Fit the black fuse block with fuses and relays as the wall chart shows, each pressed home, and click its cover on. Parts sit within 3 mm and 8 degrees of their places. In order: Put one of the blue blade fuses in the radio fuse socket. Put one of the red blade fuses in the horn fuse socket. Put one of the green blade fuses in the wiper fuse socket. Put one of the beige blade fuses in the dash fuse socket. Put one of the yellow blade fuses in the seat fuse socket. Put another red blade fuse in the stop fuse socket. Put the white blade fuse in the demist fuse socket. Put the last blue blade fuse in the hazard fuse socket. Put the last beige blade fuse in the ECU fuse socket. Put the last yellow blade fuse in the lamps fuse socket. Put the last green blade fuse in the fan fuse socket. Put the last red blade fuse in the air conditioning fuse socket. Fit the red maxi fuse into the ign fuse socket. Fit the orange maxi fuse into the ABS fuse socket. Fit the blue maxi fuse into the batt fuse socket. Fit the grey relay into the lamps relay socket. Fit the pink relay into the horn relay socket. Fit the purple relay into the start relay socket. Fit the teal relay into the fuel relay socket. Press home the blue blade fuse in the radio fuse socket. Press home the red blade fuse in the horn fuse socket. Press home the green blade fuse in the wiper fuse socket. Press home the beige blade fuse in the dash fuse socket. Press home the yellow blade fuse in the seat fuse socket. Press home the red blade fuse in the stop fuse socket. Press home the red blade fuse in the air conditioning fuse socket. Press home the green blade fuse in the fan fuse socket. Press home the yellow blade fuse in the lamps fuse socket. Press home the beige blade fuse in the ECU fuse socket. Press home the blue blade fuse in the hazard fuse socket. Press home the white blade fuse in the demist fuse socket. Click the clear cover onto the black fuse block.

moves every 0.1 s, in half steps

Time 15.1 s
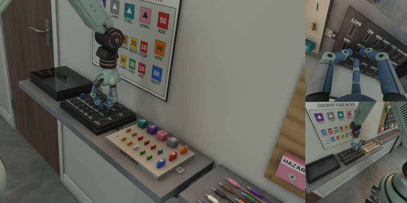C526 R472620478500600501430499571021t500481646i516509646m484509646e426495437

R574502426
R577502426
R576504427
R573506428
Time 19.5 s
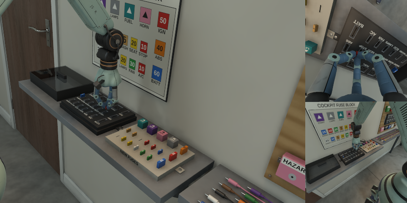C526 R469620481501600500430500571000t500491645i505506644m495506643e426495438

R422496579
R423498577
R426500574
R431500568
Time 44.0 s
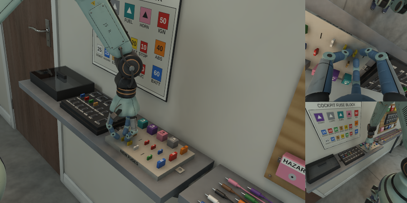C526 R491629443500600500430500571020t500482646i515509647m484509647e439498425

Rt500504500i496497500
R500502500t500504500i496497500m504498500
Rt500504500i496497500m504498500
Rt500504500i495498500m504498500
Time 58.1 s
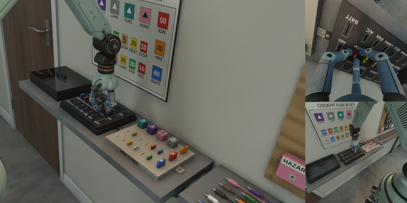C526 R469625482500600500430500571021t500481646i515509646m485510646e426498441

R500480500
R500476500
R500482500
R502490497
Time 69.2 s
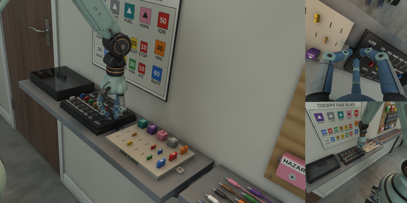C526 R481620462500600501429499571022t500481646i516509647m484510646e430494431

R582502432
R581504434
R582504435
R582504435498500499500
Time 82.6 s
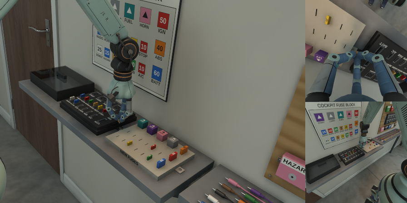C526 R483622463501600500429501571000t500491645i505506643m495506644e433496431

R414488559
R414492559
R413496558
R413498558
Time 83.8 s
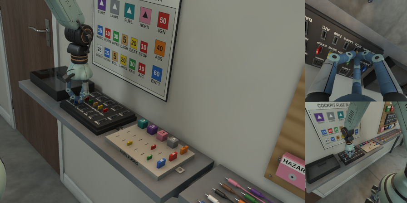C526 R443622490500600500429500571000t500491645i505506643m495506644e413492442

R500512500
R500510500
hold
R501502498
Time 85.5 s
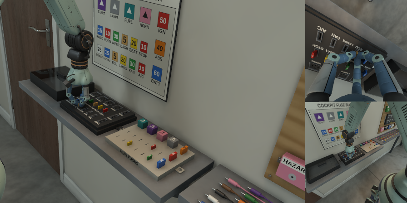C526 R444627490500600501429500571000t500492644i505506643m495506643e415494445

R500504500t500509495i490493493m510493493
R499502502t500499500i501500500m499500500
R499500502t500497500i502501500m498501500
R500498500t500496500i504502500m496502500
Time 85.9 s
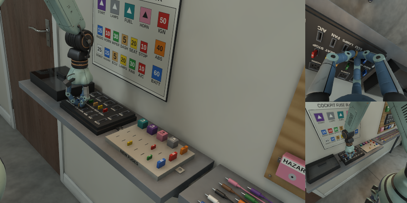C526 R444626490500600500429500571006t500488645i507508644m493508644e415494445

R500498500t500494500i506502501m494502501
R500498500t500493501i507501502m493502502
R500496500t500495501i506501502m493501502
R500492500i504501502
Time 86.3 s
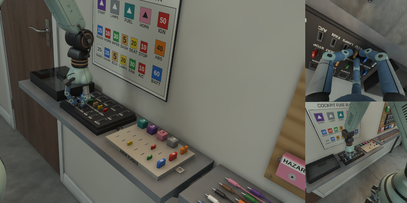C526 R444625490500600500429500571019t500482646i514509645m486509646e415494444

R500488500t500499501i503501501m497500501
R500482500
R500478500
R500482500
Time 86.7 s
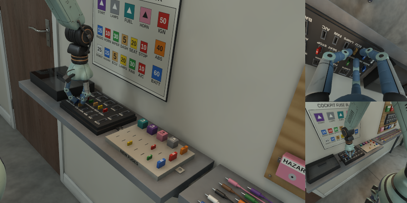C526 R444621490500600500429500571022t500481647i516510646m484509646e414492442

R502490497
R517494482
R535496466
R554498448
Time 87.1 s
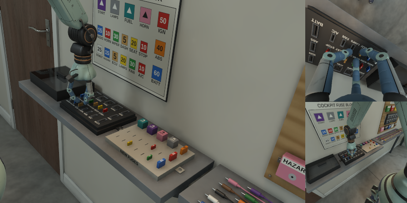C526 R449620485500600500429500571022t500481647i516510646m484509646e414491440

R567498436
R569498430
R570498428
R570498431
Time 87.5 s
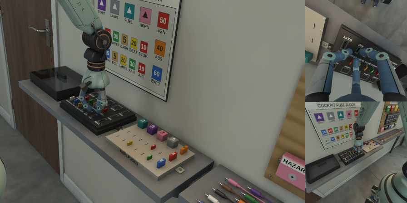C526 R464620470500600501429499571022t500481647i516510646m484509646e420490434

R570500431
R570500431
R570502431
R570504431
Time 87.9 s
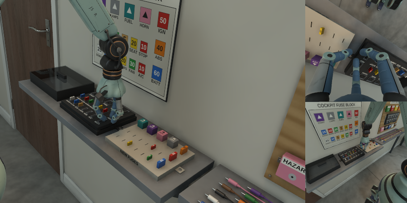C526 R479620455500600501429499571022t500481647i516510646m484509646e427491428

R570504431
R566506433
R559508439
R547506453
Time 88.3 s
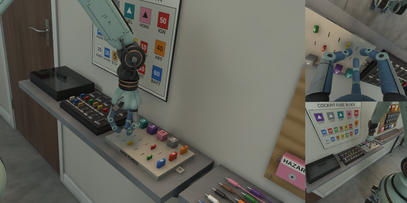C526 R493621441500600500429499571022t500481647i516510646m484509646e436494423

R532508469
R515512484
R507514495
R503512500
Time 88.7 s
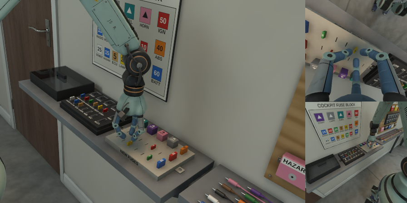C526 R496624438500600500429500571022t500481647i516510646m484509646e439496422

R500510500
R497508500
hold
R500500500
hold
R500500500
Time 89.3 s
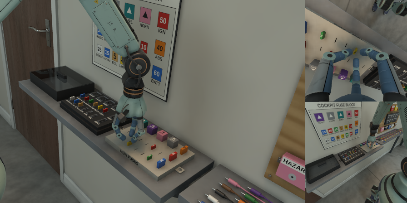C526 R496625438500600500429500571022t500481647i516510646m484509646e440497422

R500508500
R500516500
R500518500
R500516500t500505500i496497500m504498500
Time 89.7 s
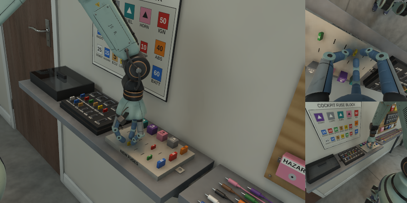C526 R496628438500600500429500571022t500481647i516510646m484509646e441498422

R500512500
R499508502t500505500m504498500
Rt500505500i496498500m504497500
R500500500t500505500i496498500m504497500
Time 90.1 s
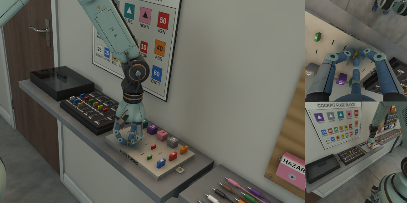C526 R496629438500600500429500571012t500487647i512507646m488507647e442499423

Rt500505500i496498500m504497500
Rt500502499i499499499m502499499
Rt500515491i483489488m518490488
Rt500527481i469481472m532481472
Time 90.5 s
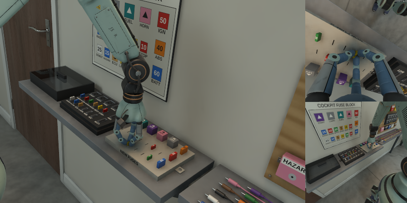C526 R496629438500600500429500571006t500489647i510506646m492506646e442499423

Rt500534472i462477459m536477460
R500498500i466478463m533478462
R500494500t500533474i466478463m533478462
R500480500t500532475
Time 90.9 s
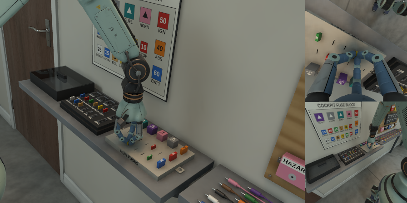C526 R496629438500600500429500571000t500491645i506506644m496506644e442499423

R498470503
R481474518
R463482537
R444486555
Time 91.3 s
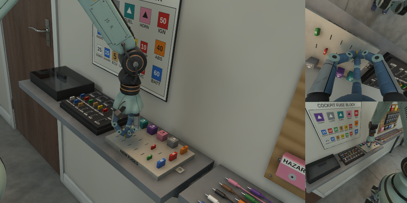C526 R492624442500600500429500571000t500491645i506506644m496506644e437495423

R434488567
R426490574
R427490572
R427492572
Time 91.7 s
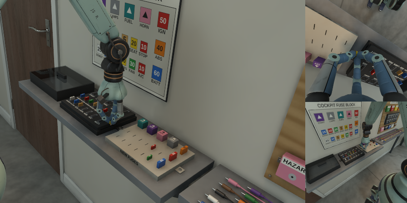C526 R477621457501600500429501571000t500491645i506506644m496506644e428492429

R424494573
R426496574
R428498571
R430498569
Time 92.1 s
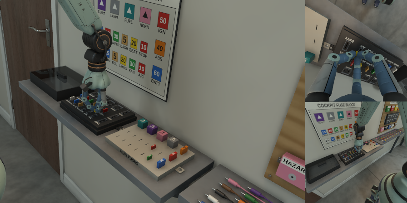C526 R461620473501600500429501571000t500491645i506506644m496506644e420490435

R437500563
R450502550
R465506534
R482510516
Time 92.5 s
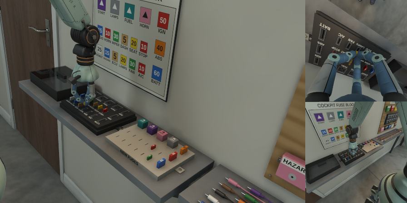C526 R450621484500600500430501571000t500491645i506506644m496506644e415491439

R496514505
R500514500
R500510500
R500508500
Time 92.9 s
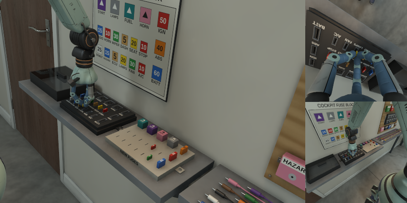C526 R449623484500600500429500571000t500491645i506506644m496506644e416492441

R501506498
hold
hold
hold
R499504502
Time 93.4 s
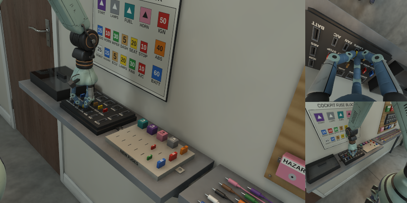C526 R449624484500600500429500571000t500491645i506506644m496506644e417492441

R499508502
R500514500
R500518500
R500522500
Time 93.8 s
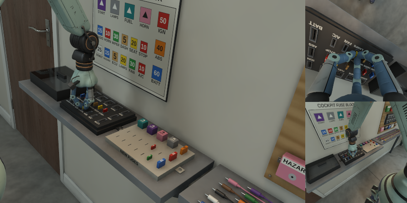C526 R449626484500600500429500571000t500491645i506506644m496506644e417493442

R500524500
R500522500m533477463
hold
hold
R500512500t500517490i480487485m519487485
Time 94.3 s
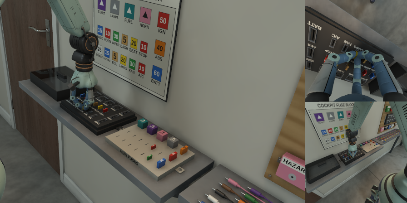C526 R449627484500600500430500571000t500492645i506506644m496506643e418494443

R500504500t500501500i499500500m501500500
R500502500t500498500i502501500m498501500
R500500500t500496500i503502500m497502500
R500498500t500494499i505502500m494502500
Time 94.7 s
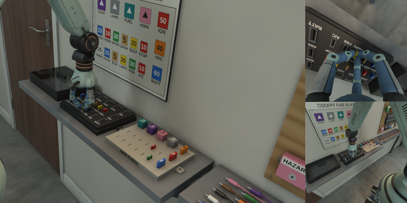C526 R449626484500600500429500571006t500488646i508508644m494508644e417494442

Rt500493500i506502501m493502501
R500498500t500494501i506501502m492501502
R500496500t500497501i505501502
R500492500t500499501
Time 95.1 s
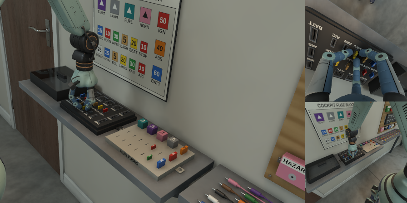C526 R449626484500600500429500571019t500481646i514509646m486509646e417493442

R500488500m498500501
R500484500
R500480500i501500500
R500482500
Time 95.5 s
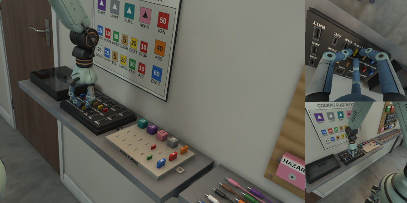C526 R449622484500600500429500571021t500481646i516510646m484509647e416492440

R502488497
R518494484
R536496465
R556498445
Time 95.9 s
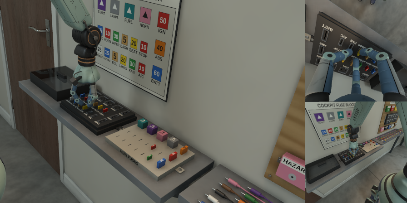C526 R453620481500600500429500571021t500481647i516510646m484509647e417490438

R569498432
R574498426
R574498426
R574498426
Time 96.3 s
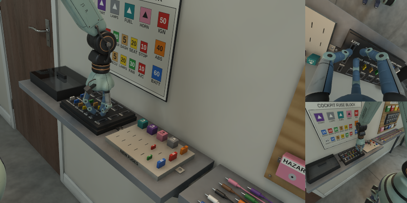C526 R469620465500600501429499571021t500481647i516510646m484509647e423490431

R574498426
R574500426
R574502426
R573502428
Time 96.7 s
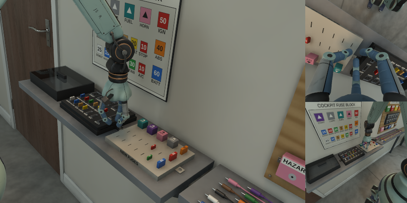C526 R485620449500600501429499571021t500481647i516510646m484509647e431492425

R573502428
R577502426
R574506426
R570506431
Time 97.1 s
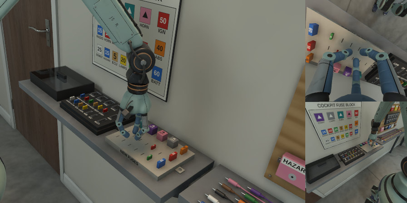C526 R501620433500600500429499571021t500481647i516510646m484509647e440496419

R564506436
R549506452
R535508466
R518512484
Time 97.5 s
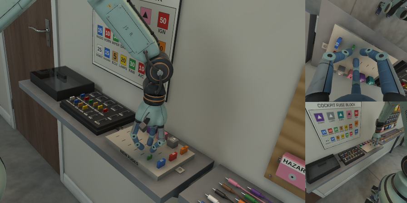C526 R512622422500600500429500571021t500481647i516510646m484509647e447501414

R507514495
R500514500
R499512502
hold
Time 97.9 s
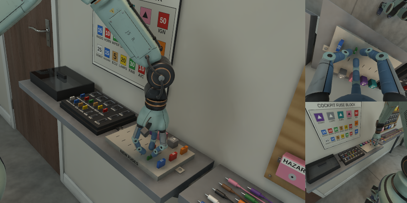C526 R513625422500600500429500571021t500481647i516510646m484509647e449503414

hold
R498500499
hold
R500502500
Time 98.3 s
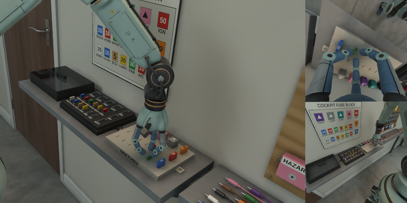C526 R513625421500600500429500571021t500481647i516510646m484509647e449503414

R500508500
R500516500
R500518500
R500516500t500505500i496498500m504498500
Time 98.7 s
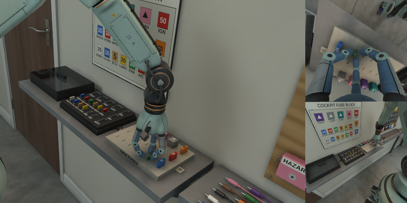C526 R513628421500600500429500571021t500481647i516510646m484509647e450504414

R500512500
R500506500t500505500i496498500m504498500
R500502500t500505500i496497500m505497500
Rt500505500i496497500
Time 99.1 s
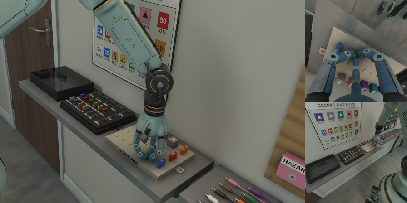C526 R513629421500600500429500571010t500488647i512507647m489506647e451505415

Rt500505500i496497500m505497500
Rt500507496i492495495m509495495
Rt500520487i476486481m524485480
Rt500531476i464479464m535479464
